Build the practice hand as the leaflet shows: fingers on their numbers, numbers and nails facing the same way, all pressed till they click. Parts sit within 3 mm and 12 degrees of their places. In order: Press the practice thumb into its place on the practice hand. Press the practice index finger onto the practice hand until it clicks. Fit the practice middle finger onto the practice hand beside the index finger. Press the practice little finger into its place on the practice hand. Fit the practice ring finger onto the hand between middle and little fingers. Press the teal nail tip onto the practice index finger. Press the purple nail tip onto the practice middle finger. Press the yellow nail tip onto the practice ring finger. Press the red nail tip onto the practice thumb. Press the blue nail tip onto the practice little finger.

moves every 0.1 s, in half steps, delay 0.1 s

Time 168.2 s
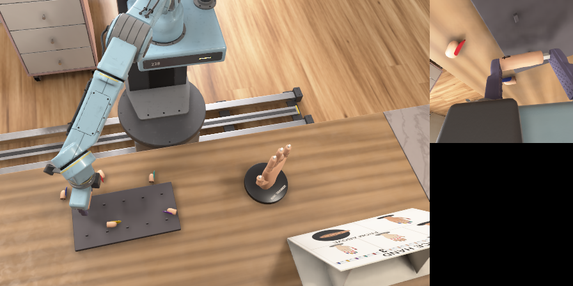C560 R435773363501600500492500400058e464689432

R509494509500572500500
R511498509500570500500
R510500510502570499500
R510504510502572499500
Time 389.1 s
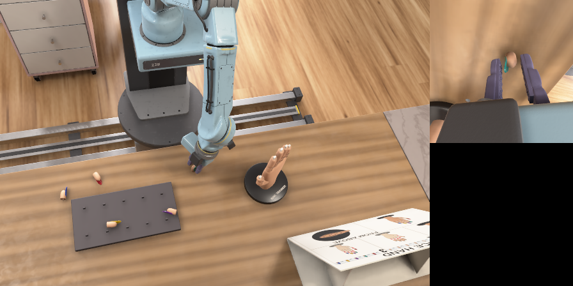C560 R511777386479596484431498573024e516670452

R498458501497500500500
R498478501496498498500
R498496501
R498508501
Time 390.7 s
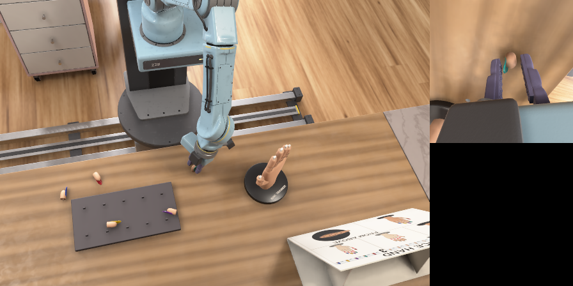C560 R511779386481596481431500573024e516670452

R498508501
hold
hold
R500500500500500500476
hold
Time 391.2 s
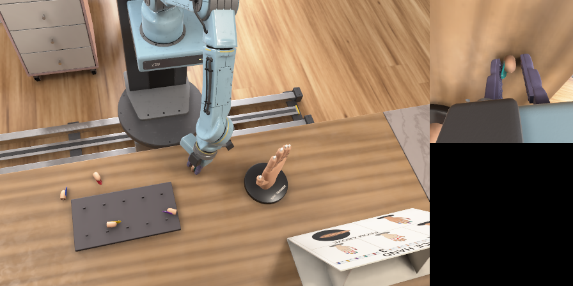C560 R511781386481596481431501573024e516671451

hold
hold
hold
hold
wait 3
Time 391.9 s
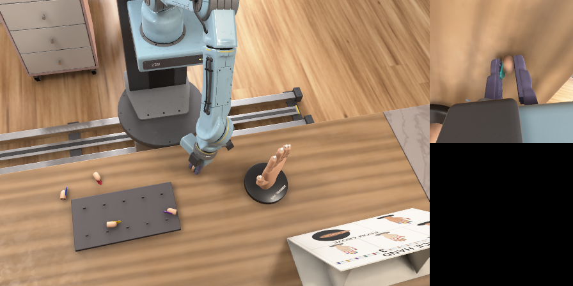C560 R511781386481596481431501573016e516671451

R501496502
R503490500
R510474497
R520456493
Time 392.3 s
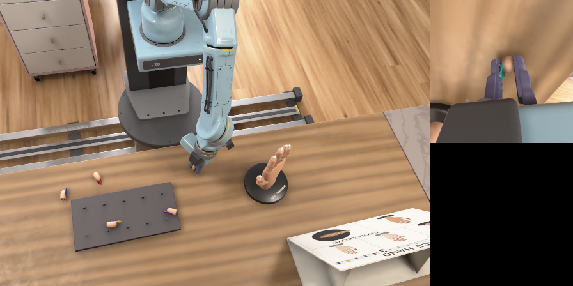C560 R511780386481596481431501573015e516670452

R536434489500498500500
R549420487
R557412484
R563404482498498501500
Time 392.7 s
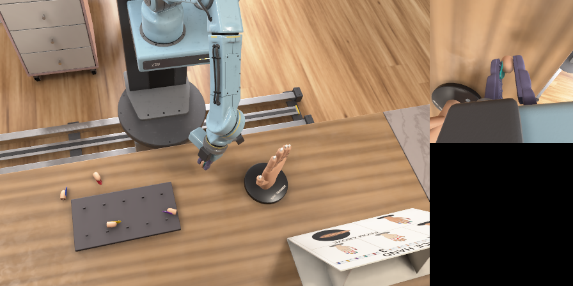C560 R518766384481596481431501572015e517665456

R566404482
R566408482500498500500
R568410481
R569408480
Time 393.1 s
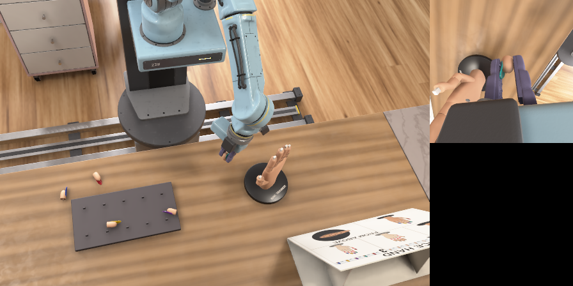C560 R533746380481596480430501571015e520662462

R574414479500498500500
R574424479
R569442480
R557464484
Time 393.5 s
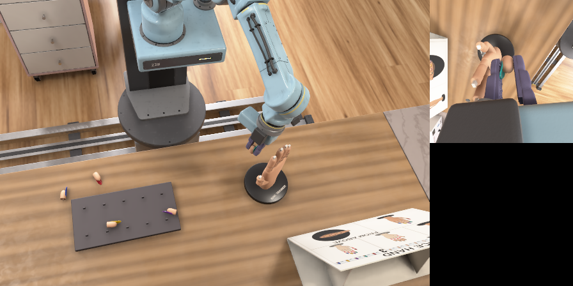C560 R548726376481596481429500570015e525667460

R539484486
R523498491498498501500
R509504496
R503502498500500500500
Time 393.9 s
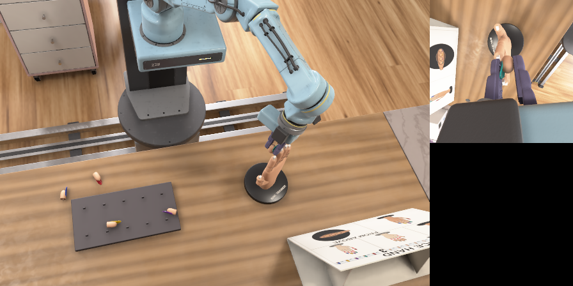C560 R558721373481596480428500570015e530675456

hold
hold
R485504506
R467508509
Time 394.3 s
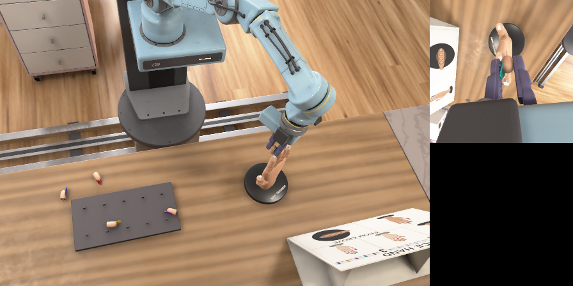C560 R558721373481596480428500570015e530676456

R444518515
R428534520500502500500
R414554525501504502500
R411570527
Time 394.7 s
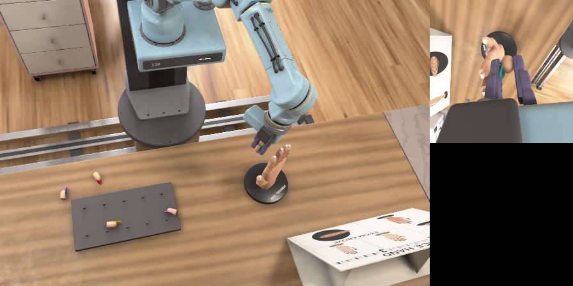C560 R547726376481596480429501570015e525666461

R414584525503502500500
R416590523502504499500
R424596520
R431600520501502502500
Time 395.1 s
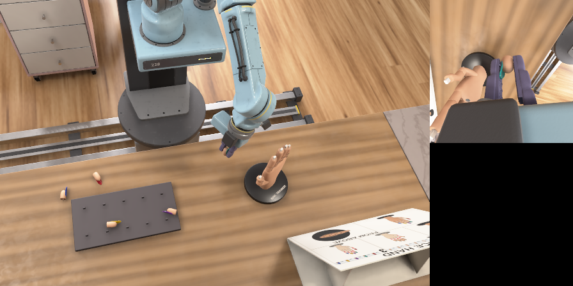C560 R528744381480596481431500572015e518660463

R438606520501502502500e488522469
R449604515501504502500e492530464
R461592511
R473576507500502500500
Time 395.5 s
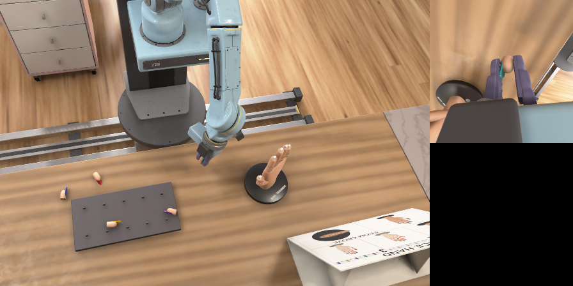C560 R514766385479596482432499574015e516664456

R484552504
R494528502
R500512500
hold
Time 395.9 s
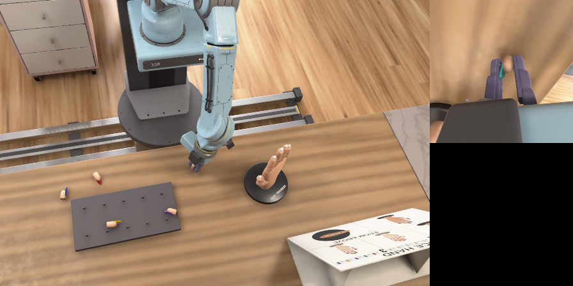C560 R510778386479596483433499574015e516670452

hold
hold
R500500500
R500504500503500500500
R500506500
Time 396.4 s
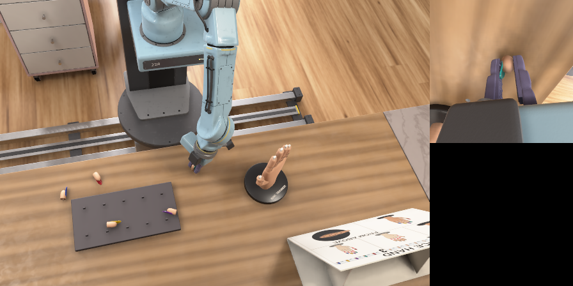C560 R510779386479596483433499574015e516670452

R500508500
R501508502
R501510502
R500510500
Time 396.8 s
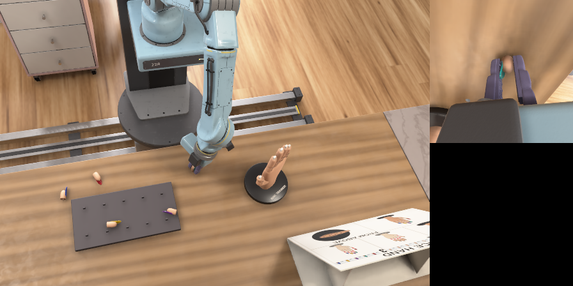C560 R510781386479596484433498574015e517672451

R500500500
hold
hold
hold
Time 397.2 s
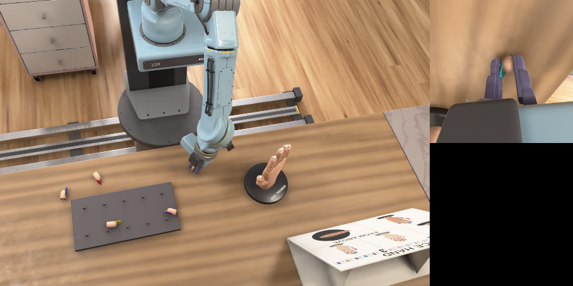C560 R510781386479596484433498574015e517672451

hold
hold
R500500500500500500510
R500500500500500500509
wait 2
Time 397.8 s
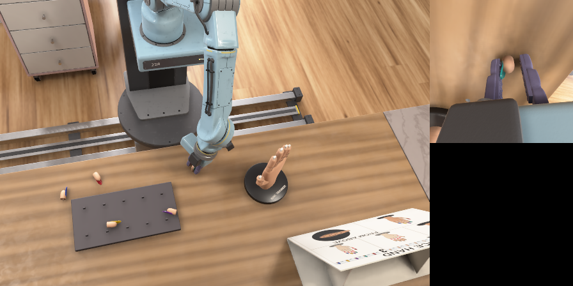C560 R510781386479596484433498574024e517672451

hold
R503500498
R505496494
R505486496
R500474500
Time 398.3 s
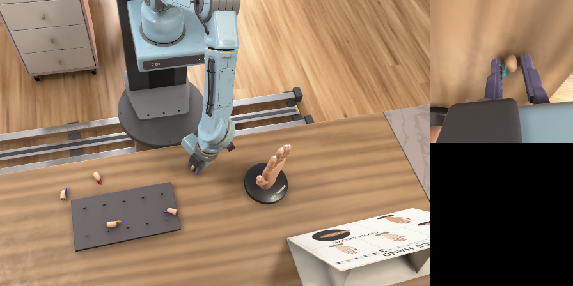C560 R511780386479596484433498574024e517672451

R498462501499498498500
R498460501498498497500
R500466503496498498500
R500480503497498500500
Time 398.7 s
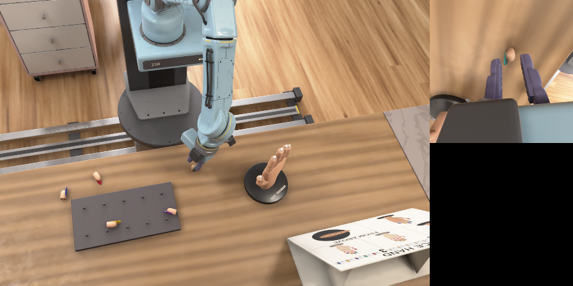C560 R511772386480596482432500574024e515667454

R500490500
hold
R500500500
hold
R500502500
R502508499
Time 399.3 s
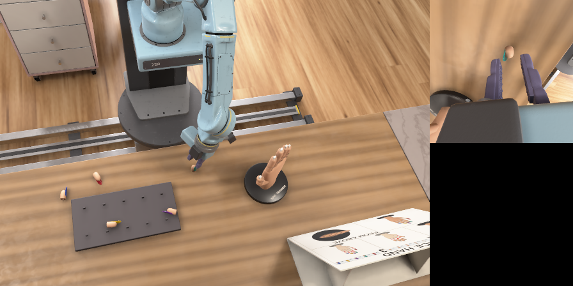C560 R511770386480596481432500573024e514665455

R502516499
R502530499499502498500
R500536500
R500536500
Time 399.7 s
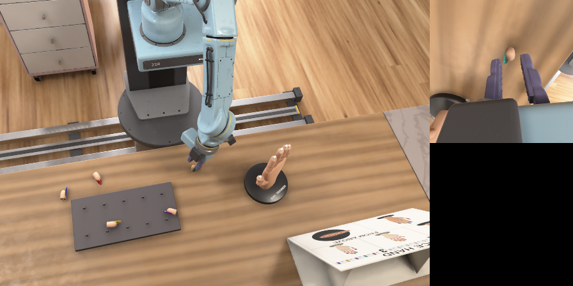C560 R511774386481596481432501573024e515667454

R498530501
R498518501
R500508503
hold
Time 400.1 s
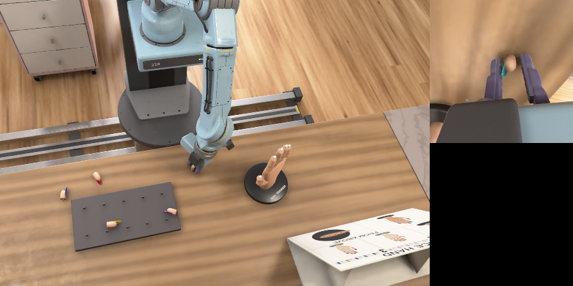C560 R511780386481596481432501574024e516671451

R500502500
hold
hold
R500500500500500500476
hold
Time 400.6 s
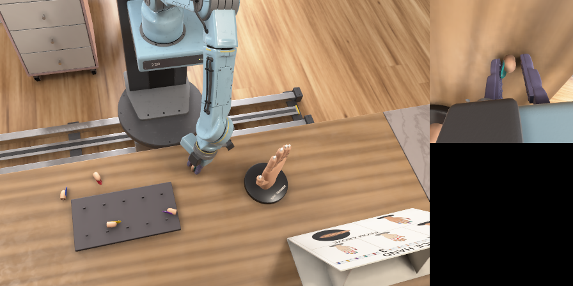C560 R511781386481596481432501574024e516671451

hold
hold
R500498500
R502492499
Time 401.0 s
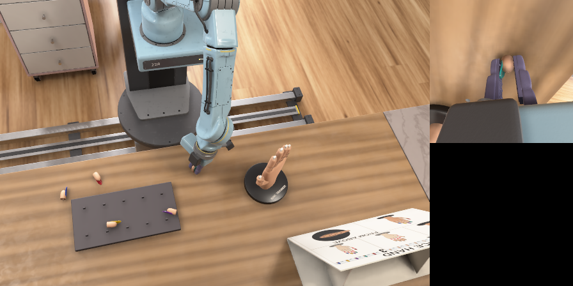C560 R511781386481596481432501574015e516671451

R506482498
R515464497
R529446492
R543426488501498502500
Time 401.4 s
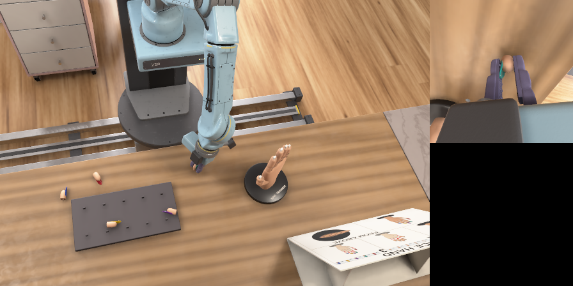C560 R512777386481596481432501574015e516669453

R554416486501496502500
R562406483
R563406482500498500500
R566406482500496500500
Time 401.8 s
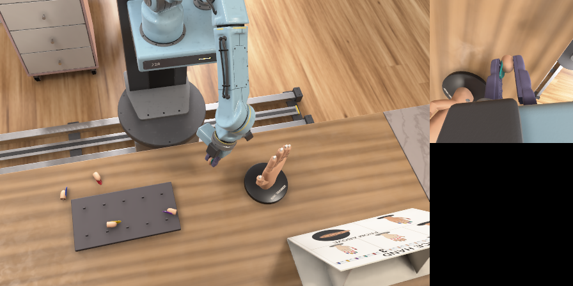C560 R524758383481596481431500572015e519664459

R569408483
R568410481498498501500
R572412480498496501500
R576416480
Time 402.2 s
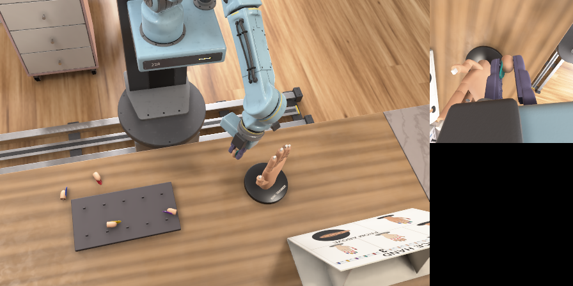C560 R538738379481596480429500571015e522663462

R574430479500498500500
R565452481500498500500
R550474484
R532492489500498500500
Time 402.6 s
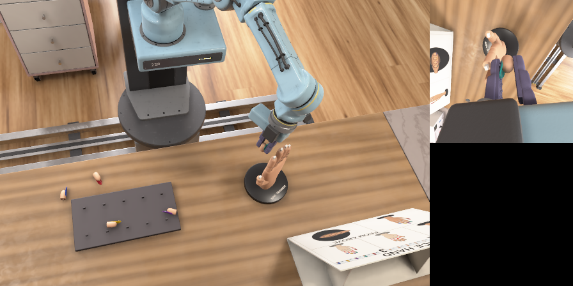C560 R554722375481596480428500569015e528670459

R515502494
hold
hold
hold
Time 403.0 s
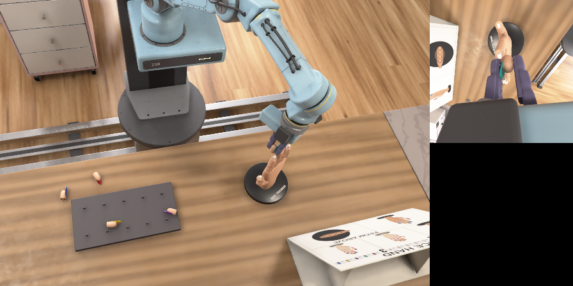C560 R559721374481596480427500569015e530675456

R507506493500502500500
R512512486500506500500
R511520487
R505518494
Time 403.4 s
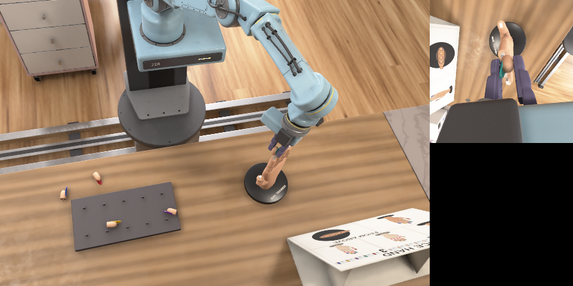C560 R560723372481596480429500570015e531679454

R503514498
R502512499
hold
hold
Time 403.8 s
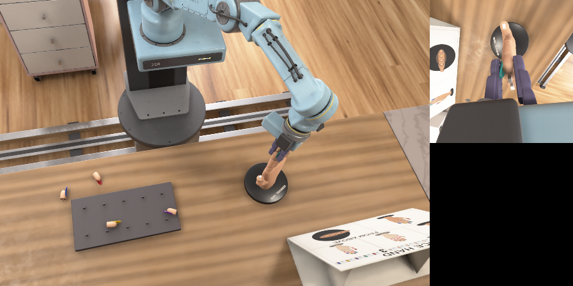C560 R561725371481596480429500571015e532681453

R502508499
R502512499
R502516499
R503518500
R503518500
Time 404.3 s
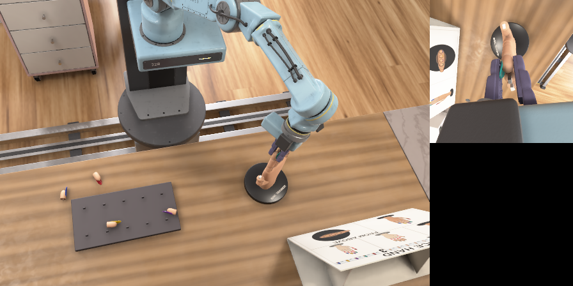C560 R561726371480596480429500571015e532681453

R502516499
R502514499
R502516499
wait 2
R502504499
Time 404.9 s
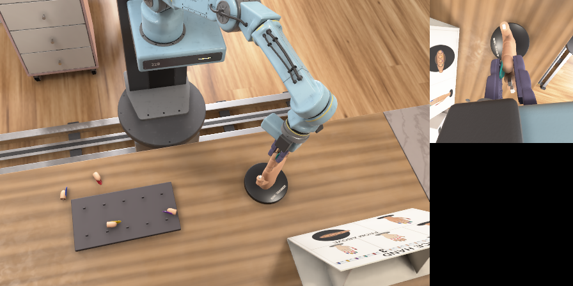C560 R561727371480596480429501570015e532681453

R503506500
hold
hold
R500500500500500500500
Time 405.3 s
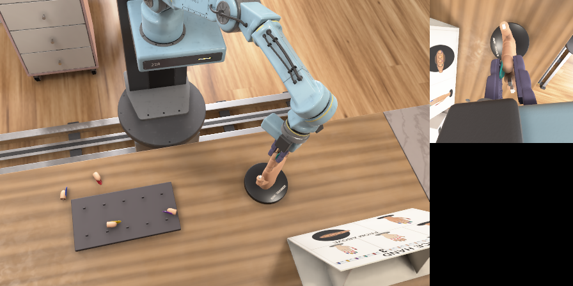C560 R561727371480596480429500571015e532681453

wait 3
R502500499500500500510
R502500499500500500509
hold
hold
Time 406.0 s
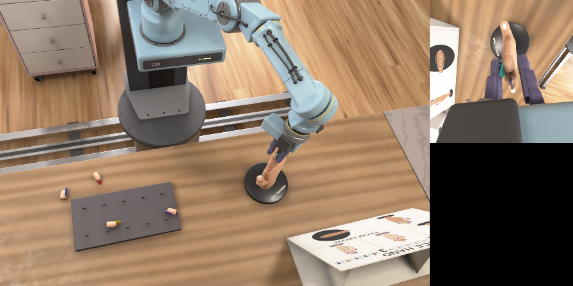C560 R561727371480596480429500571024e532681453

hold
R502502499
R505500496
R505494496
R502484499500502497500
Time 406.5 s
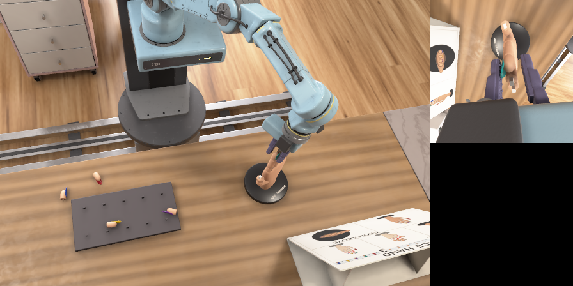C560 R561727371480596480429500571024e532682453

R500464500499504496500
R500450500498504494500
R483454497498510484500
R461468494499518474500
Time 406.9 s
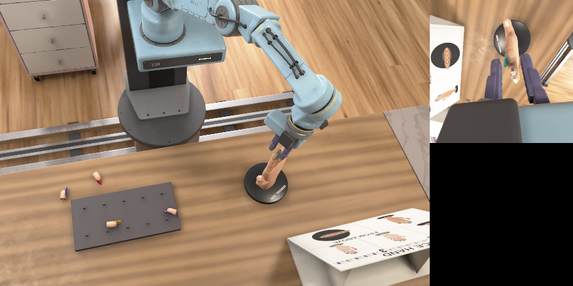C560 R562720371483596480431503572024e531683452

R437492488497522468500
R429518487497524465500
R420536484500526463500
R406548479502528459500e408456495
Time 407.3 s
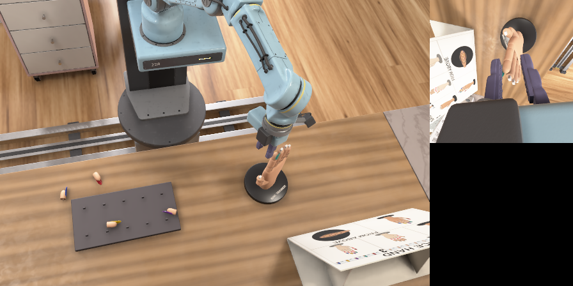C560 R550718368501598479445518582024e519668455

R399558476505530455500
R400562478506530454500
R405568477509528454500
R403574478512528455500
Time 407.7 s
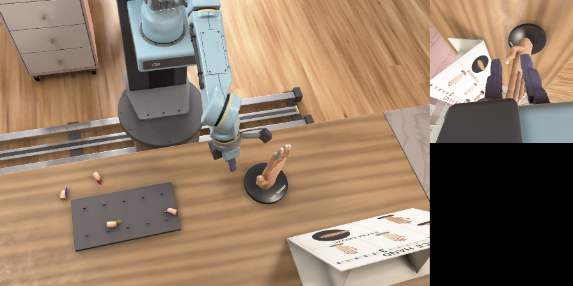C560 R529730364528594478473529592024e499661453

R405576477515526455500
R408578478516526454500
R410582478518526453500
R413586479519524454500
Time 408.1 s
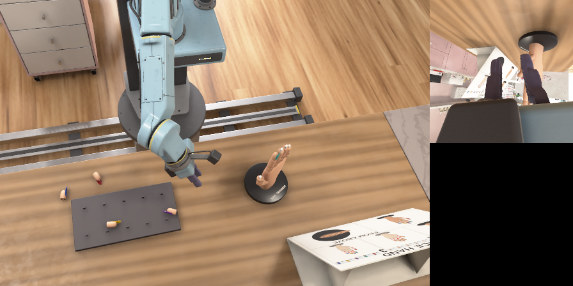C560 R509746359553582479502524597024e478668444

R424582480518520457500
R436578482519516462500
R456562487513512471500
R474544491507508483500
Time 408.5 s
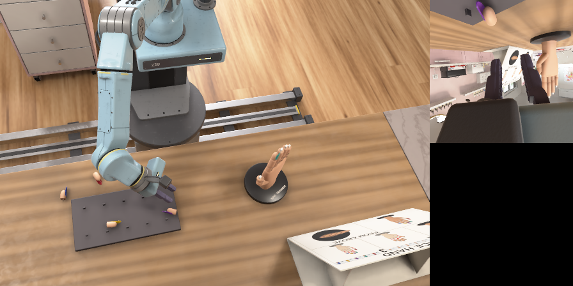C560 R492764355574564479523506597024e458687435

R489524495504504492500
hold
hold
hold
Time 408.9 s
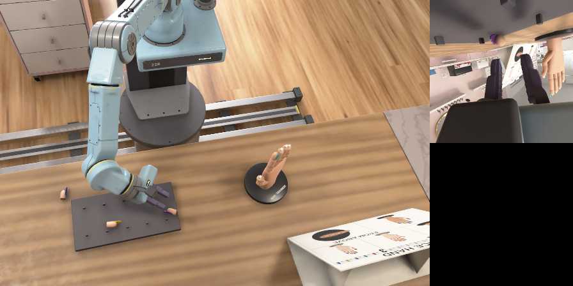C560 R489770354578559478527500596024e454694433

R504504495
R509508489500500497500
R517516486
R521524485499500498500
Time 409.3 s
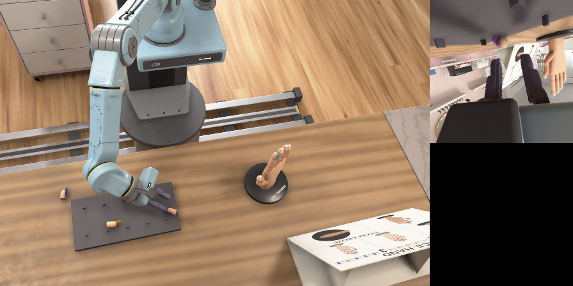C560 R490771352579558479527499596024e454696432

R521526488
R517524493
R512518496
R506510498
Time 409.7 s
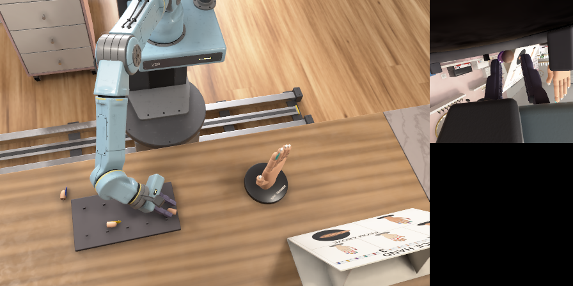C560 R494777350579558478527500596024e457702430

hold
R500502500
hold
hold
R500500500500500500476
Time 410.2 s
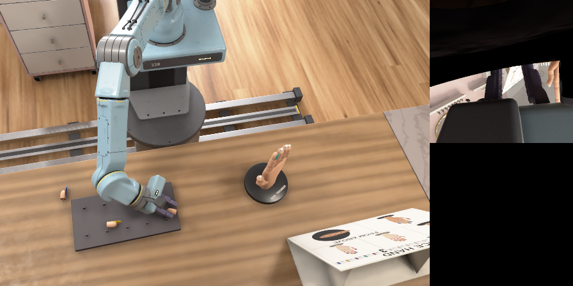C560 R494777350579558478527500596024e457703429

hold
hold
hold
hold
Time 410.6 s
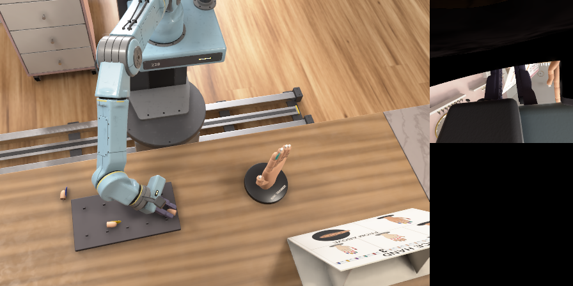C560 R494777350579558478527500596015e457703429

R501494502
R504486502498500501500
R516470506493498510500
R530452511487494519500
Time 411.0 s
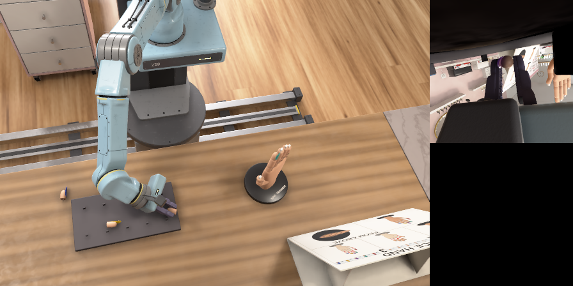C560 R495775350578558478527501596015e457701430

R547436518479490530500
R561424523473484541500
R567420525471482548500
R573414526471480553500
